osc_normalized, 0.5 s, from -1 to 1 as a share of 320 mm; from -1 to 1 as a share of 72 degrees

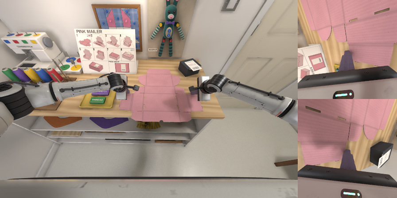R 614 -291 16, 54 -1 -84, 84 -2 54, 0. L 623 142 17, 54 -1 -84, -84 1 -54, 0. Base. Head 0 52. Camera 144 0 552, 62 0 -79, 0 -100 0

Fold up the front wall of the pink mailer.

[0.003, 0.103, 0.104, 0.040, 0.058, 0.017, 0.99, -0.143, 0.011, 0.099, -0.002, -0.125, -0.006, 0.83, 0.000, 0.000, 0.000, 0.000, 0.000]
